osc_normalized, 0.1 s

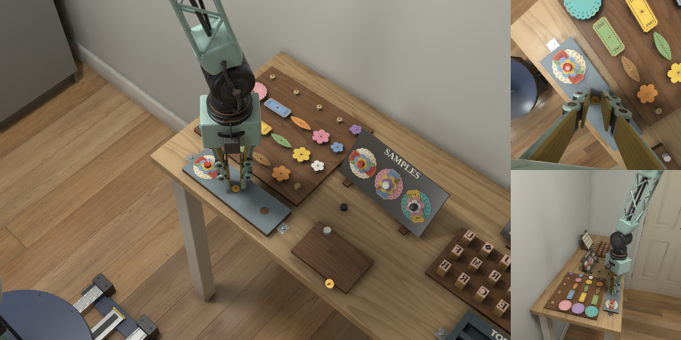R 628 -327 44, 0 0 -100, 71 -71 0, 23. Base. Camera 75 -903 1185, 43 40 -81, 67 -74 -1

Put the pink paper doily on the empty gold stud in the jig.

[0.009, 0.008, 0.043, 0.000, 0.000, 0.000, 0.74, 0.000, 0.000, 0.000]
